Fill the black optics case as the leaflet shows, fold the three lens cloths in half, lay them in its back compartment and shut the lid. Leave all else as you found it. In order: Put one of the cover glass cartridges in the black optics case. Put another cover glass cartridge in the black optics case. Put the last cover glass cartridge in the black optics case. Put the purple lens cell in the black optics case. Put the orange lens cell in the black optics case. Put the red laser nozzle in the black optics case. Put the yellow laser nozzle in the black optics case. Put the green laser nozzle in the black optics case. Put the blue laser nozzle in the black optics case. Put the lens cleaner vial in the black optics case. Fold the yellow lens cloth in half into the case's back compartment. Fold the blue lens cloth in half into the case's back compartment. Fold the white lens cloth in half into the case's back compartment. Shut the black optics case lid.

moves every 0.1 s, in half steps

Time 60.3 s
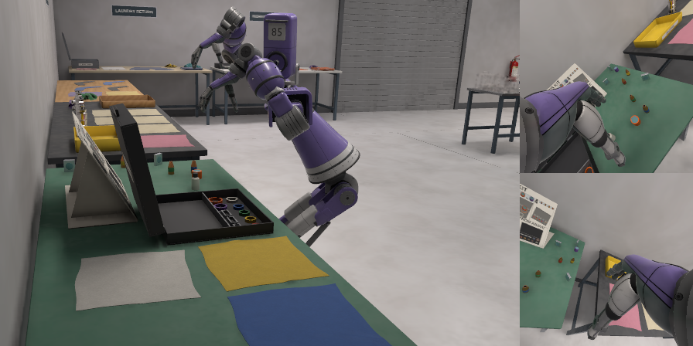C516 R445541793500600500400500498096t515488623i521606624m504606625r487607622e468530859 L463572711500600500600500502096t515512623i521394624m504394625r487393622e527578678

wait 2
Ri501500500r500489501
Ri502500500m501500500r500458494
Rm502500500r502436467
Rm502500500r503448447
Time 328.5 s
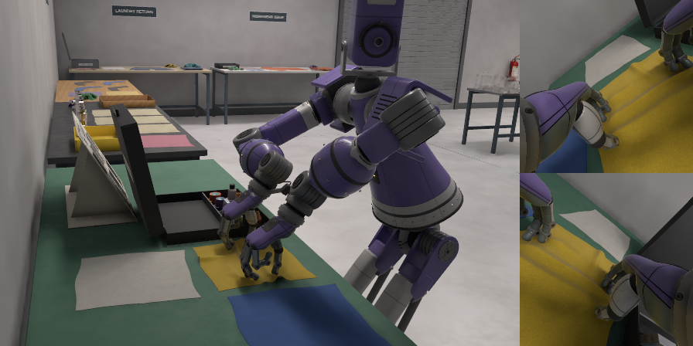C516 R487637560500600500406500465034t515518624i524573625m506562624r490541562e493591643 L502637519499600500594501535041t515487625i524425626m506438626r490460566e571542490

Rt500507499i500495499m500497500r500500497 Lt500495500i500503499m500502499
Rt501508499i500495499m500497500r500500497 Lt500490499i499505499m500504498r500500498
Lt501490499i499505499m500505498r500500497
Ri500497500m500498500r500501498 L502506500t501491499
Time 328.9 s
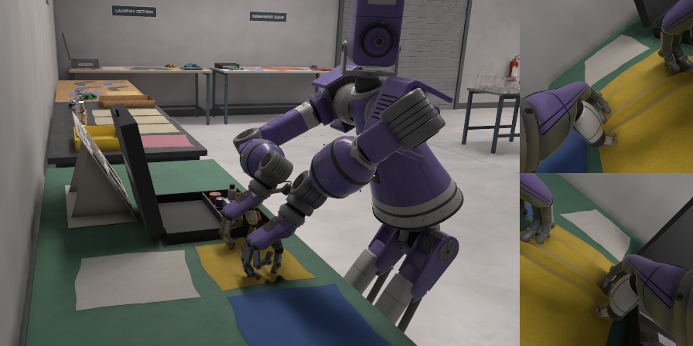C516 R487637560500600500406500465028t515520624i524568624m506559624r490541558e493591643 L503637519500600500594500535030t515480624i523427625m506442625r490460564e571542490

Rt501507499m500498500 Lt501493499i500505499m500504499r500500497
Rr500501499 Lt500495499r500500497
Rt501508499i500498500m500498500r500501499 Lt500496500i500505500m500503500
Rm500498500 Li500505500r500499497
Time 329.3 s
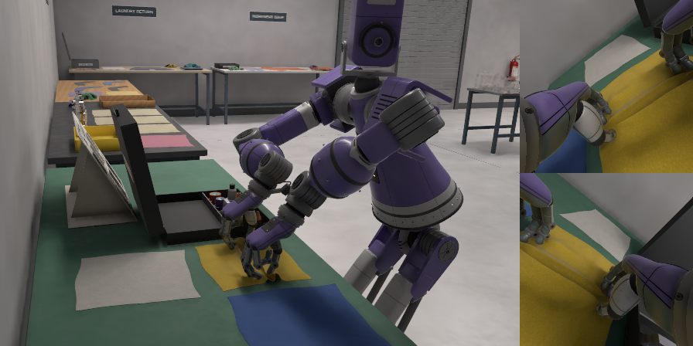C516 R487637560500600500406500465022t516524624i524566625m506557624r490542557e493591643 L502637519499600500594501535022t515475623i524430625m507445624r490460561e571542490

Rt500506500i500498500m500498500 L504504500t500497500m500503500
Ri499498500m500498500 Lt500497499i500506499m499504499r500499498
Rt500505500i499497500m500498500 Lt500497499i500506499r500499498
Rt500505499i500496500m500497500 Lt500497500m500503500
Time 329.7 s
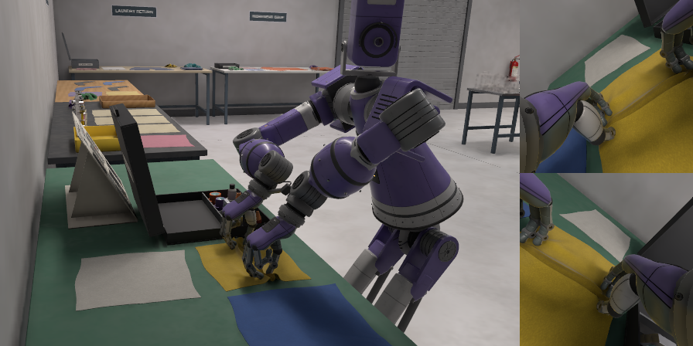C516 R487637560500600500406500465018t515527624i523564625m506555624r490542557e493591643 L503637519500600500594500535015t516471623i524435625m506448624r490458558e571542490

Rt500505499 Lm500502500
Rt500506499i500496500m500497500 Lt500498500i499503500m500502500
Rm500497499 Lt500498500i499503500m500503500
Rt500504499i500497499 Lt500497500i500503500
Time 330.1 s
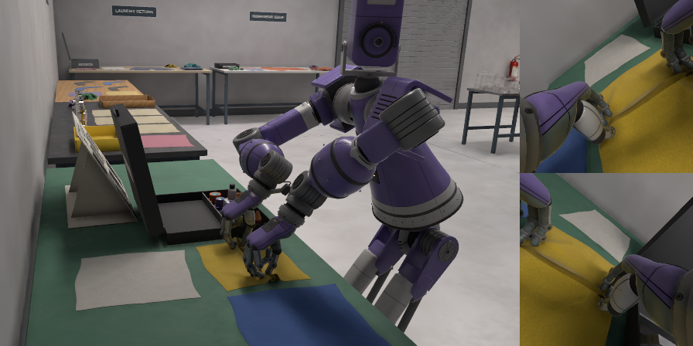C516 R487637560499600500406499465010t516532623i523562625m506552624r490542557e493591643 L502637519500600500594500535011t516470623i523436625m506451624r490458557e571542490

Ri500496499m500497499 Lt500497500i500504500m500503500
Rt500502500 Li500504499m500503499
Lt500497499i499505499m500503499
Rt500502500m500498500 Lt500497499m500503499
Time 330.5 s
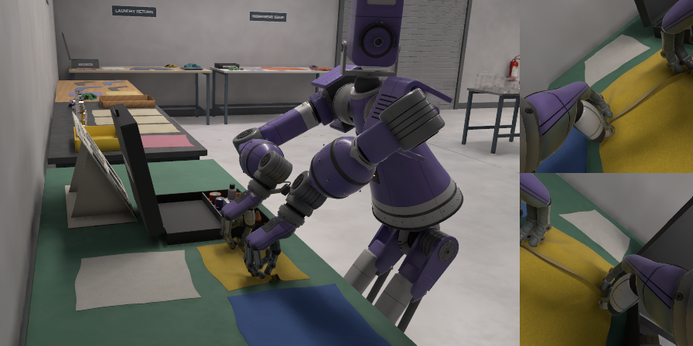C516 R487637560499600500406499465006t516534623i524561625m506550624r490542557e493591643 L502637519500600500594500535006t516467623i523439625m506453624r490458557e571542490

Ri499496499
Rm500498500 Li500503500
Rt500502500
Ri500498500m499497500 Lt500497500
Lm499503500
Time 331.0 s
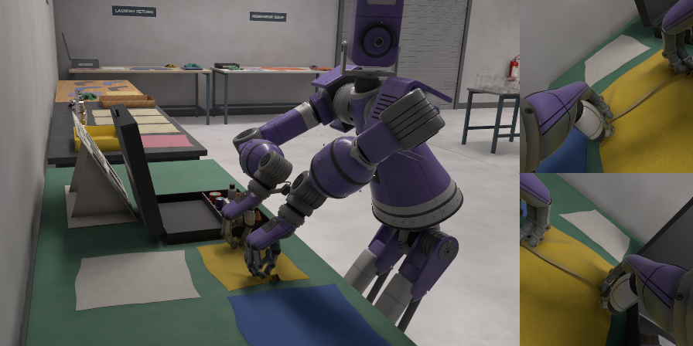C516 R487637560499600500406499465003t516535623i523557624m506550625r490542557e493591643 L502637519500600500594500535005t516467623i523440625m506453624r490458557e571542490

Rt500504499i500498500m499496499 Lt500495499i500504499m499504499
Rt500509497i499495499m500493497 Lt500490497i499507498m499506497
R502506502t500510497m500493497 Lt500489497i499507498m500506497r500499499
Rm500493497r500501499
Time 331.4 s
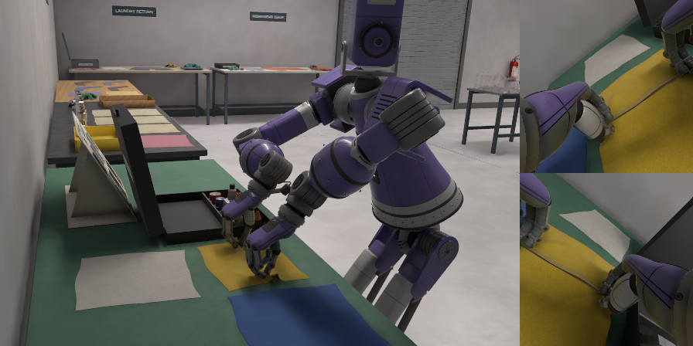C516 R487637560499600500406499465000t516537623i522554624m507549625r490542557e493591643 L503637519500600500594500535000t516465623i523447623m507454625r490457557e571542490

Rt500509497i500497499m499493497 L502506500
Rt500509497i500496499m499492497 Lt500489497i500502500r500500499
Rt500510497
R502506500 L500504500
Li500502500
R504506500t500511497i499496499m498492496 Lt500489496
R504504500
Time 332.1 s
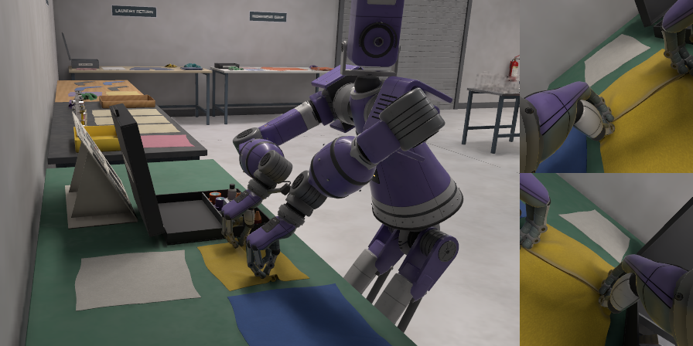C516 R487637560499600500406499465000t516537623i523553624m507548625r490543556e493591643 L503637519500600500594500535000t517465623i523448624m508454625r490457556e571541490

Lt500488496i499502499
R502506502m500491496
Ri499496498
Rt501510496
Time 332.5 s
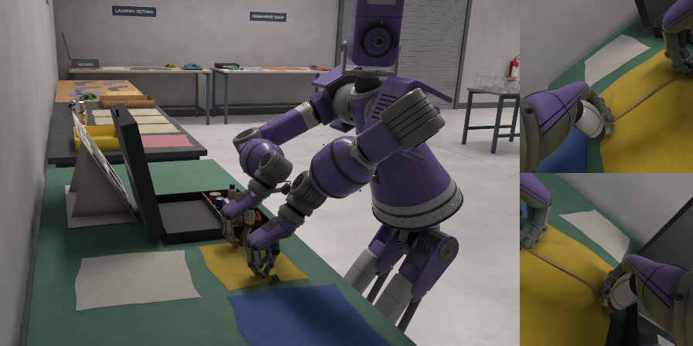C516 R487637560499600500406499465000t517538623i523552624m508548626r490543556e493591643 L502637519500600500594500535000t517464623i523449624m508454625r490457556e571541490

Rt500511496i499496498
hold
Ri500497499
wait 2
R502504498 L502502500
R502502498 L502500500
R502496500 L502496500
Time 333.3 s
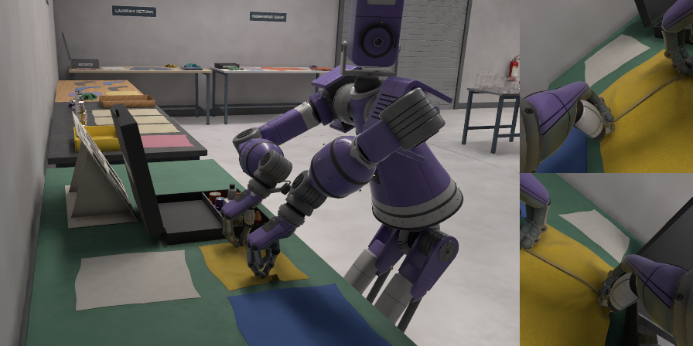C516 R487637560500600500406500465000t517538623i523550624m508547626r490543556e493591643 L503637519500600500594500535000t517464623i523448624m508454625r490457556e571541490

R504492500 L500490500
R502488500 L500486500
R500484500 L500484500
R500482500 L500484500
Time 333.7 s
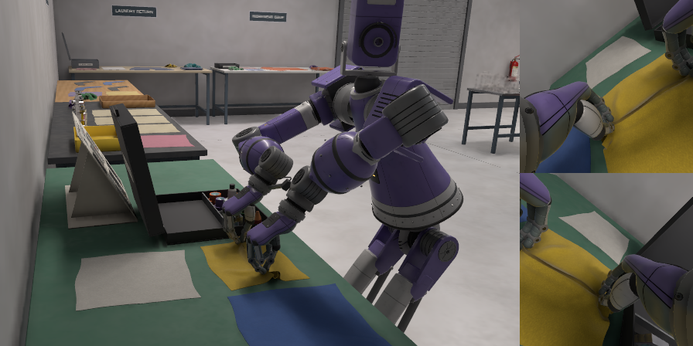C516 R487634560500600500406500465000t517538623i523550624m508547625r490543556e493590643 L503634519500600500594500535000t517463623i523448624m508454625r490457556e572540490

R500482500 L500484500
R500484500 L500486500
R500488500 L500486500
R500492500 L500490500
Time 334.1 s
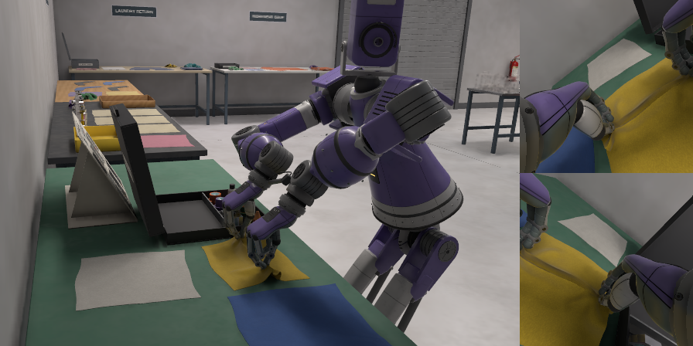C516 R487631560500600500406500465000t517538623i523550624m508547625r490543556e492589643 L503631519500600500594500535000t517463623i523448624m508454625r490457556e573538490

R500494500 L500494500
hold
hold
hold
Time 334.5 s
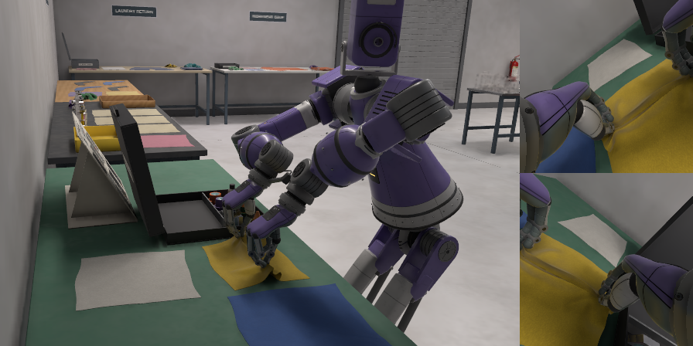C516 R487630560500600500406500465000t517538623i523550624m508547625r490543556e492589643 L503630519500600500594500535000t517463623i523448624m508454625r490457556e574537490

hold
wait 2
R500496500 L500494500
R500490500 L500488500
R500480500 L500482500
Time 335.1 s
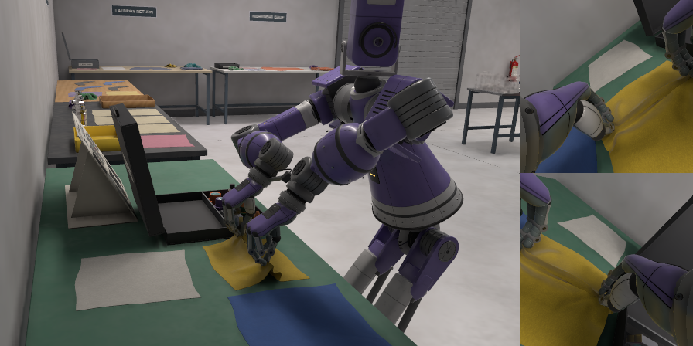C516 R487629560500600500406500465000t517538623i523550624m508547625r490543556e492588643 L503629519500600500594500535000t517463623i523448624m508454625r490457556e574536490

R500476500 L500478502
R500470500 L500470502
R500466500e492478496 L498466500
R498462500 L498462500
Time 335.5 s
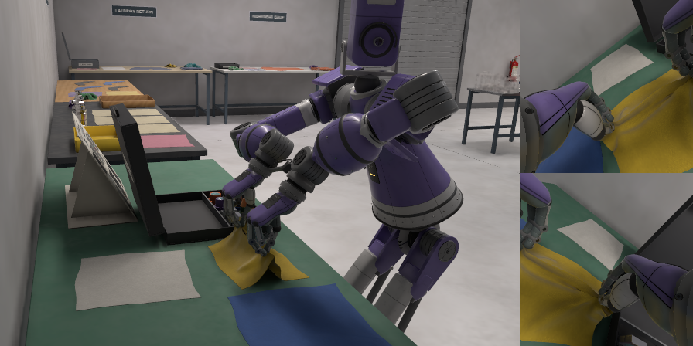C516 R487622560500600500406500465000t517538623i523550624m508547625r490543556e491585642 L502622519500600500594500535000t517463623i523448624m508454625r490457556e576533490

R498462502 L500462502
R500464502 L500464502
R500464502 L500464500
R500464500 L498464500
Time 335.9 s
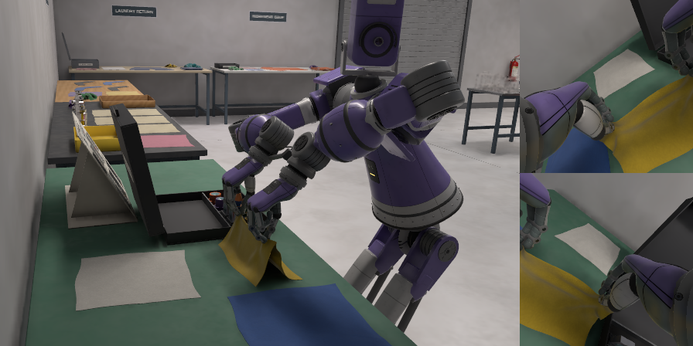C516 R487614561500600500406500465000t517538623i523550624m508547625r490543556e489582641 L503614519500600500594500535000t517463623i523448624m508454625r490457556e579528491

R500464500 L498462500
R500462500 L498462502
R498464502e492476494 L500464502
R498462500e488462496 L500462500
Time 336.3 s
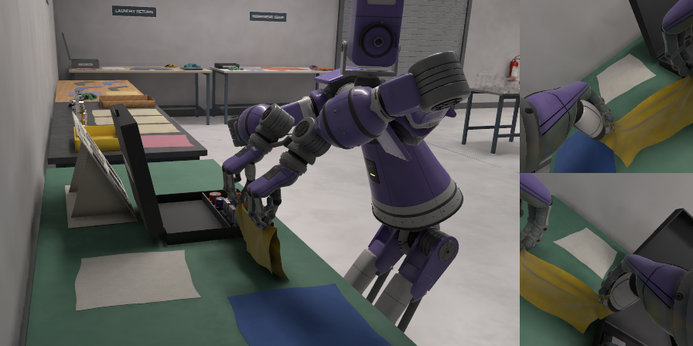C516 R487606561500600500406500465000t517538623i523550624m508547625r490543556e488577640 L502606520500600500594500535000t517463623i523448624m508454625r490457556e582524493

R500464502e488454498 L500464500
R500462502e488448500 L498464500
R498464500e488444502 L498464502
R498466500e492448500 L498464502
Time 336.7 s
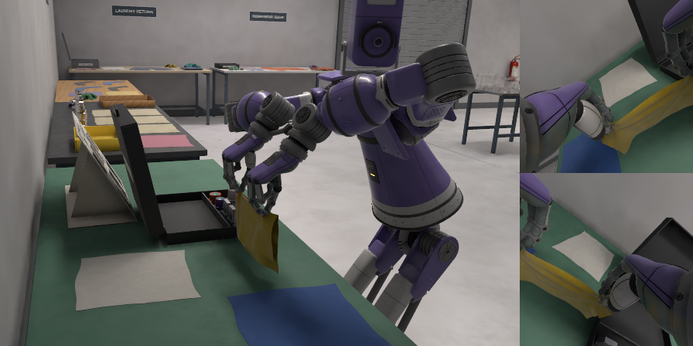C516 R487598561500600500406500465000t517539623i523550624m508547625r490543556e485567640 L502598520500600500594500535000t517463623i523448624m508454625r490457556e585520494

R500462500e494448500 L500462500
R500466502e496456502 L500466500
R500474502e498466500 L500474500
R500480500e498472502 L498480500
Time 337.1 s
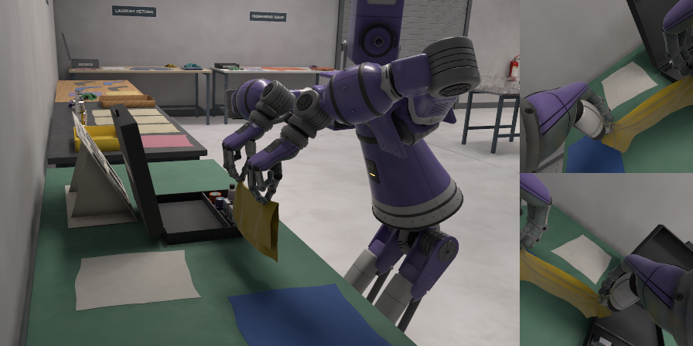C516 R487592561500600500406500465000t517539623i523550624m508547625r490543556e484557640 L502592520500600500594500535000t517463623i523448624m508454625r490457556e588517495

R500486500e498476502 L498486500
L500492500
R500498500
hold
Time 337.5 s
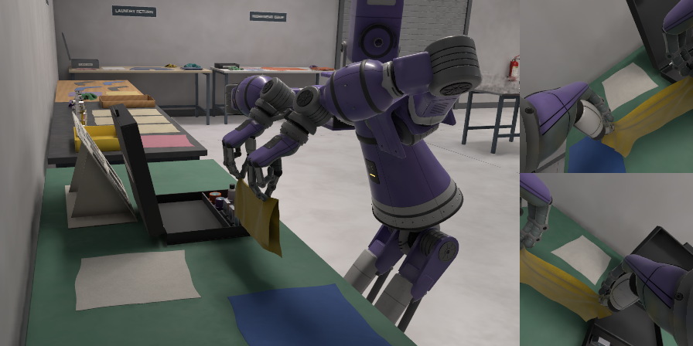C516 R487590561500600500406500465000t517539623i523550624m508547625r490543556e484554640 L502590520500600500594500535000t517463623i523448624m508454625r490457556e588517495

hold
hold
hold
hold
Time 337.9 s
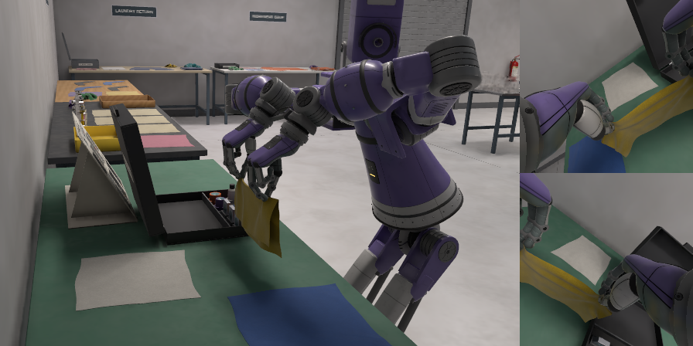C516 R487590561500600500406500465000t517539623i523550624m508547625r490543556e484554640 L502590520500600500594500535000t517463623i523448624m508454625r490457556e588517495

hold
hold
hold
hold
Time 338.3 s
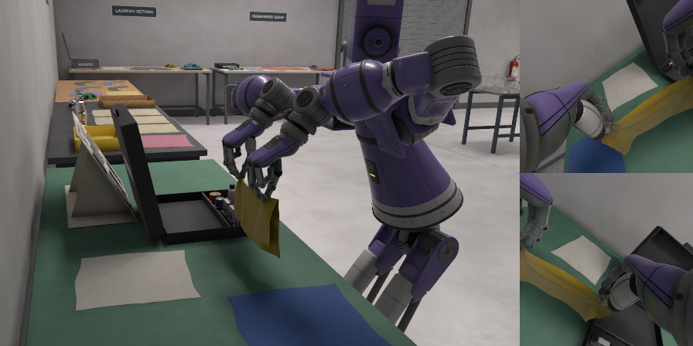C516 R487590561500600500406500465000t517539623i523550624m508547625r490543556e484554640 L502590520500600500594500535000t517463623i523448624m508454625r490457556e588517495

hold
hold
hold
hold
hold
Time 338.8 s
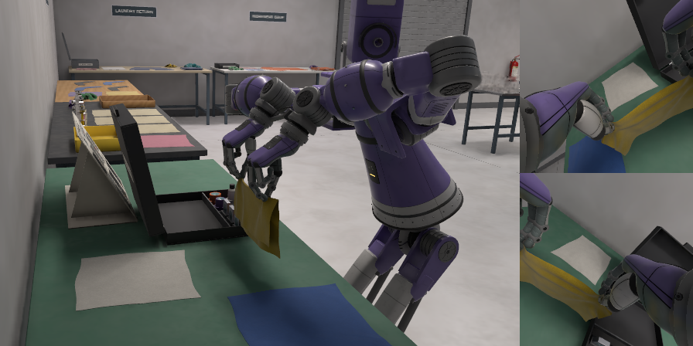C516 R487590561500600500406500465000t517539623i523550624m508547625r490543556e484554640 L502590520500600500594500535000t517463623i523448624m508454625r490457556e588517495

hold
hold
hold
B500497500
B501493500
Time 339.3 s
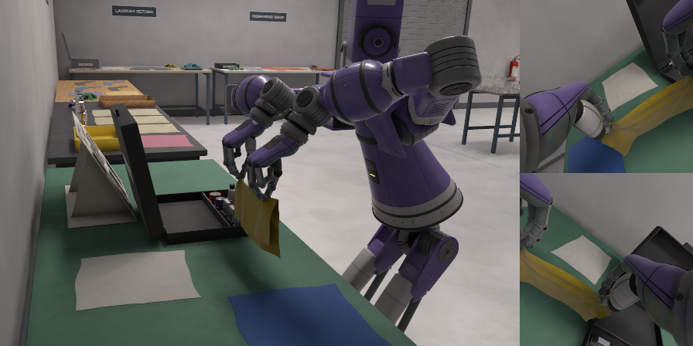C516 R487591561500600500406500465000t517539623i523550624m508546625r490543556e484554641 L502590520500600500594500535000t517463623i523448624m508454625r490457556e588517496

R498500502 B501488500
B501483500
B501478500
B502475501
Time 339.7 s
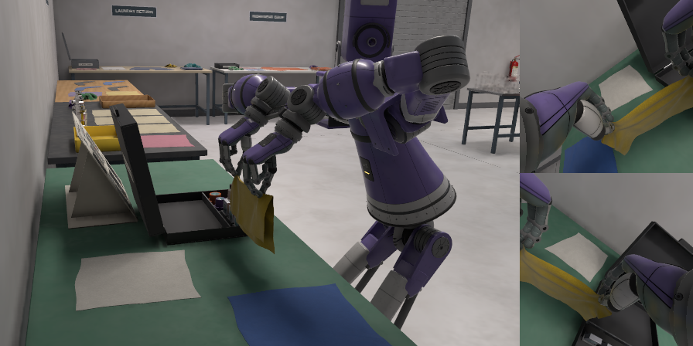C516 R483590569500600500406500465000t517539623i523550624m508546625r490543556e481554647 L499590528500600500594500535000t517463623i523448624m508454625r490457556e586517502

B502471501
B502469500
B502466500
B503464500
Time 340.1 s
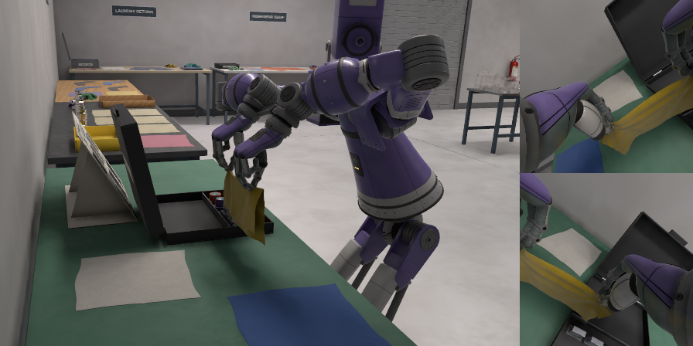C516 R478590581500600500407500465000t517539623i523550624m508546625r490543556e476554659 L493590540500600500593500535000t517463623i523448624m508454625r490457556e580517514

B503462501
L498500502 B503462501
B503462501
B503463500
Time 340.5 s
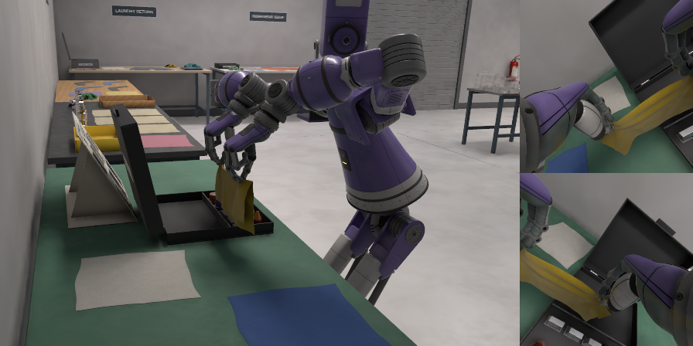C516 R471590596500600500407500464000t517539623i523550624m508546625r490543556e469554673 L486590555500600500593500536000t517463623i523448624m508454625r490457556e574517529

B502464500
B502466500
B502468501
B502471501
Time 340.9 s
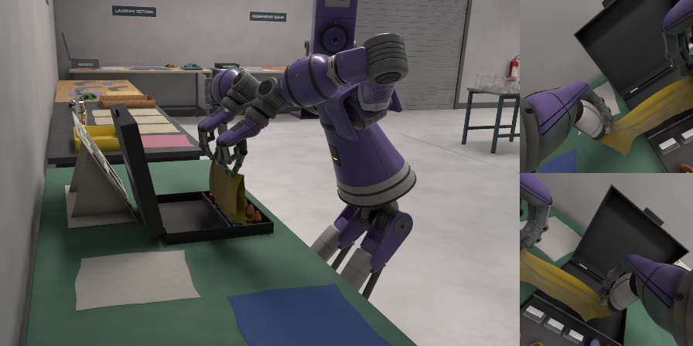C516 R465590609500600500407500464000t517539623i523550624m508546625r490543556e463554687 L481590568500600500593500536000t517463623i523448624m508454625r490457556e568517542

B502475500
B502478500
B501483500
B501487500
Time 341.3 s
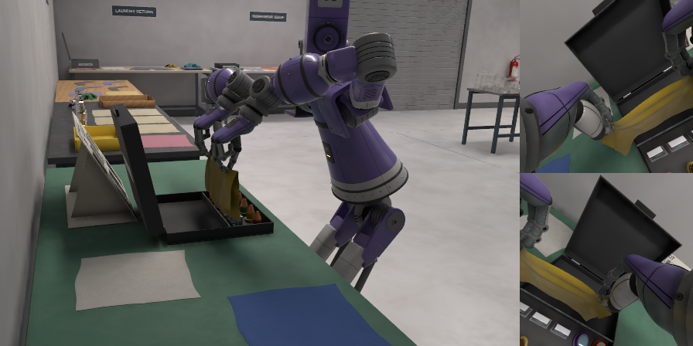C516 R462591617500600500407500464000t517539623i523550624m508546625r490543556e459554695 L477590576500600500593500536000t517463623i523448624m508454625r490457556e564517551

B501492500
hold
hold
hold
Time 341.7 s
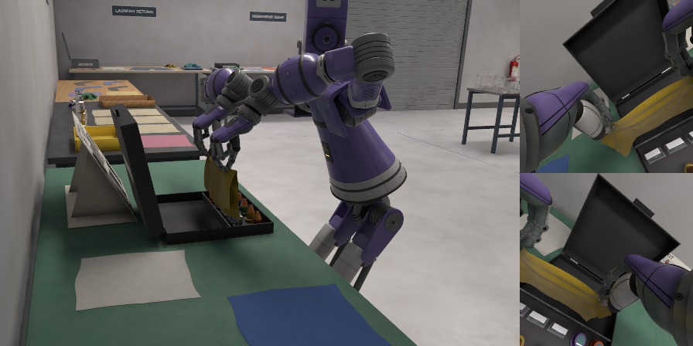C516 R461591618500600500407500464000t517539623i523550624m508546625r490543556e458554697 L477590577500600500593500536000t517463623i523448624m508454625r490457556e563516553

hold
hold
hold
hold
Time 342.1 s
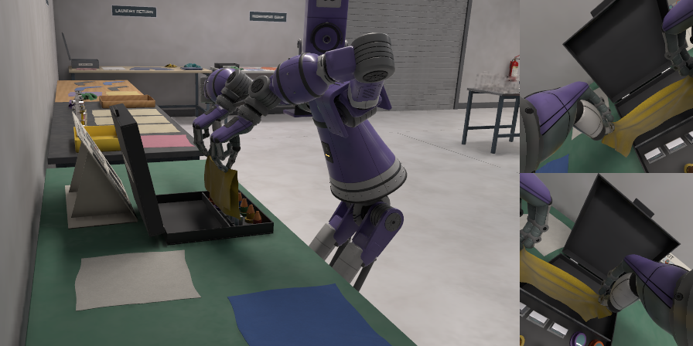C516 R461591618500600500407500464000t517539623i523550624m508546625r490543556e458554697 L477590577500600500593500536000t517463623i523448624m508454625r490457556e563517553

hold
hold
hold
hold
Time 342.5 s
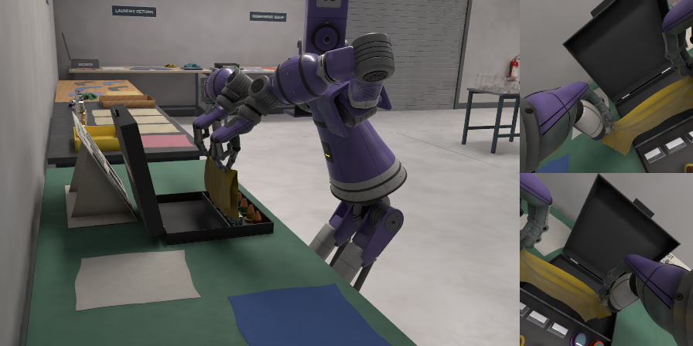C516 R461590618500600500407500464000t517539623i523550624m508546625r490543556e458554697 L477590577500600500593500536000t517463623i523448624m508454625r490457556e563517553

hold
hold
hold
hold
hold
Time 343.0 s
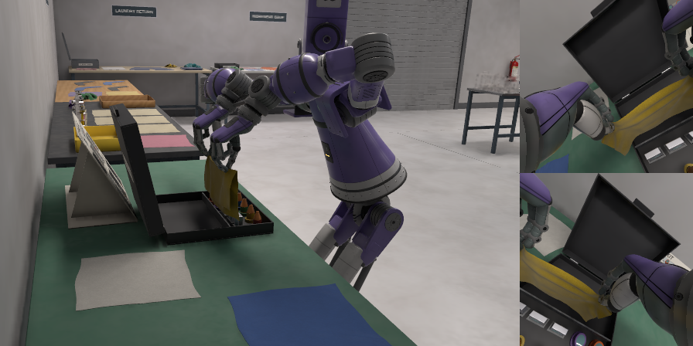C516 R461591618500600500407500464000t517539623i523550624m508546625r490543556e458554697 L477590577500600500593500536000t517463623i523448624m508454625r490457556e563517553

R494500502 L494500502
R488500502 L488500504
R478500505 L480500505
R472500507 L472502507
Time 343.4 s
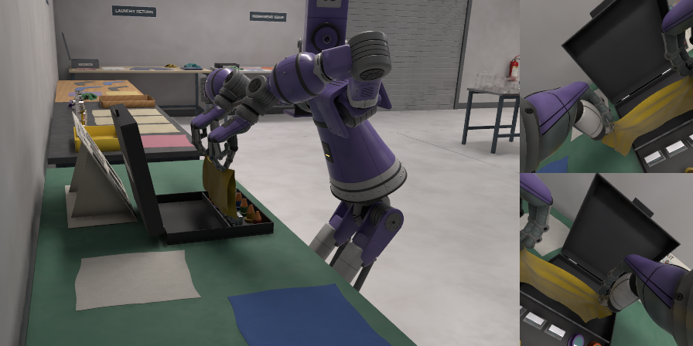C516 R459590618500600500407500464000t517539623i523550624m508546625r490543556e458555698 L474590578500600500593500536000t517463623i523448624m508454625r490457556e560515554

R466500511 L466502509
R462502511 L460500509
R458502511500502500500 L458500509500502502500
R458500511 L458500511
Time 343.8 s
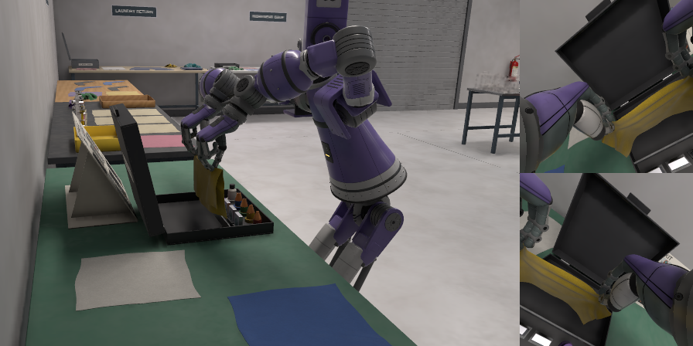C516 R451591621500600500406500465000t517540623i523550623m508547626r490543556e457555703 L466591580500600500594500535000t517463623i523448624m508454625r490457556e552513557

R460500511 L460500511e460506509
R460500511 L460500509e464518501
R460502509 L458502507e464524497
R458502507 L458504505500502500500e464524499
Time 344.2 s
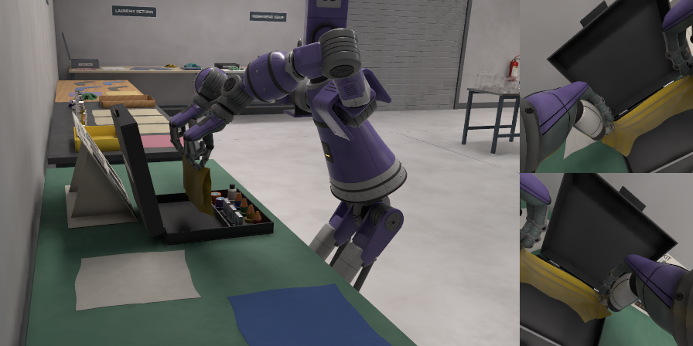C516 R442591623500600500406500465000t517540623i523550623m508547626r490543556e457555706 L457591582500600500594500535000t517463623i523448624m508454625r490457556e544516558

R458506504 L458506505e466526499
R460508503 L460506503e468528499
R460506499498502500500 L460506499e466522505
R460506497 L460508497e468522505
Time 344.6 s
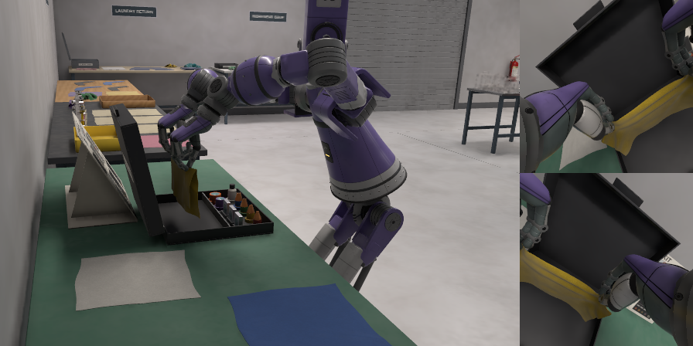C516 R433592624500600500406500465000t517540623i523550623m508547626r490543556e457556707 L449592582500600500594500534000t517463623i523448624m508454625r490457556e536521558

R460508497 L460510497e470526503
R460510495 L460510495e472532501
R466518495 L466516495e474536499
R474524495 L474522495e478528501
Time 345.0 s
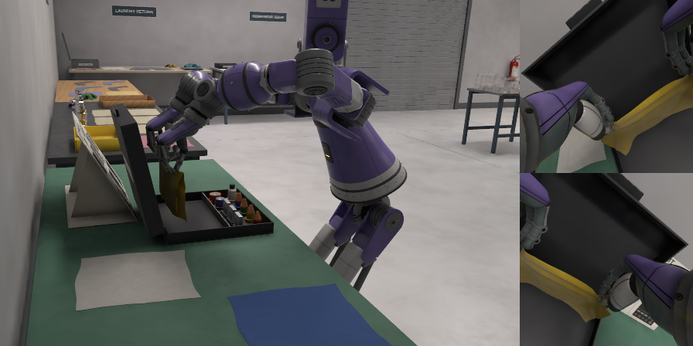C516 R425595623501600500406501466000t517540623i523550623m508547626r490543556e457557706 L440595581501600500594499534000t517463623i523448624m508454625r490457556e530527559

R482526495500500502500 L482526495e482520503
R490526496 L488526496
R494520498 L494522498
R496514500 L496514498
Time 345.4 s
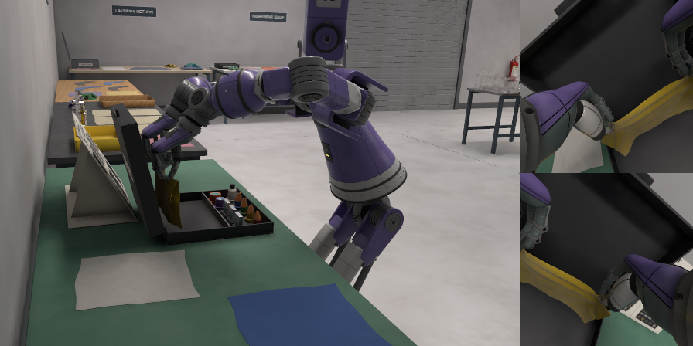C516 R422600622500600500406500466000t517540623i523550623m508547626r490543556e457560705 L437600581500600500594500534000t517463623i523448624m508454625r490457556e527531559

R498508500 L498508500
hold
R500500500 L500500500
hold
